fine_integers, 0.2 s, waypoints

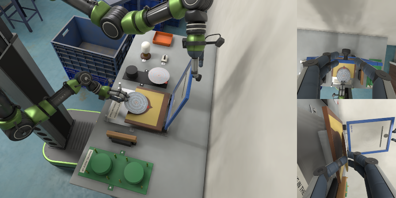R 459 -16 913, 98 -16 -9, 9 -2 100, 0, tips 0 -5 143, 12 7 146, -12 6 146. L 752 -58 1234, 25 -4 -97, -15 -99 0, 36, tips 0 27 145, 12 -26 146, -12 -26 146. Base. Camera 611 -550 1761, -3 54 -84, 99 10 3
45855,-1571,91295,13541,11522,10515,0,0,-515,14349,1152,662,14609,-1151,609,14576,75152,-5819,123350,30852,-2355,4035,3608,0,2720,14503,1152,-2606,14608,-1151,-2589,14610,0,0,0

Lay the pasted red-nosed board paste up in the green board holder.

46321,-4859,94751,13220,9950,10011,25,0,2085,12649,1151,-1738,13209,-1151,-1671,13241,71384,-4604,124837,30425,-2773,6569,3658,0,2700,14500,1152,-2577,14604,-1151,-2628,14599,-9,-2,1
